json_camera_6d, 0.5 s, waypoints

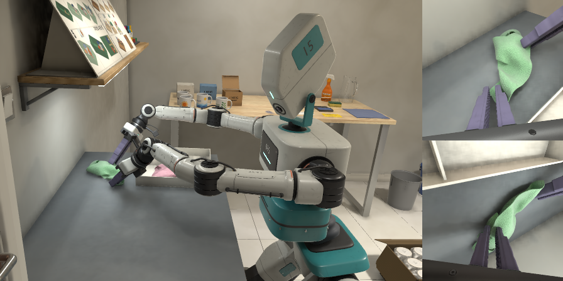R -407 89 1488, -52 83 -20, -7 -28 -96, 12. L -363 156 1354, -65 52 56, 50 -26 83, 12. Base. Camera 632, 5 -94 -33
{"right": {"position": [-0.407, 0.089, 1.488], "rotation": [0.849, 0.488, -0.202, -0.069, -0.277, -0.958], "gripper": 0.012}, "left": {"position": [-0.363, 0.156, 1.354], "rotation": [-0.572, -0.816, 0.088, 0.500, -0.262, 0.825], "gripper": 0.012}, "base": [0.000, 0.000, 0.000]}

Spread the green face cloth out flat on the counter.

{"right": {"position": [-0.407, 0.089, 1.484], "rotation": [0.849, 0.488, -0.203, -0.070, -0.276, -0.958], "gripper": 0.009}, "left": {"position": [-0.361, 0.156, 1.359], "rotation": [-0.573, -0.815, 0.089, 0.500, -0.262, 0.826], "gripper": 0.009}, "base": [0.000, 0.000, 0.000]}
